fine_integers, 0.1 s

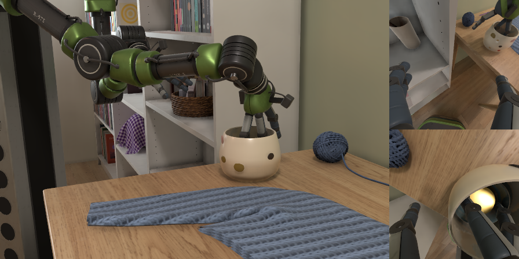R 762 -140 52, 6 15 -99, -17 -97 -16, 106, tips 0 -75 145, 12 17 157, -12 80 143. L 473 -2 149, 76 7 -65, 9 -100 0, 126, tips 0 87 139, 12 -85 140, -12 -85 140. Camera 1055 -1156 350, -41 88 -24, 91 41 -3
76247,-13978,5218,-29720,2594,-769,10614,0,-7512,14518,1151,1653,15714,-1152,7971,14295,47311,-165,14857,-28119,-1282,-12982,12610,0,8690,13851,1152,-8523,13989,-1151,-8524,13977

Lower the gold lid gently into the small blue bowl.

76140,-13961,7173,-29685,2578,-766,10737,0,-7539,14506,1152,1803,15746,-1152,8065,14101,47317,-152,14863,-28118,-1281,-12986,12610,0,8711,13828,1151,-8576,13954,-1151,-8548,13935
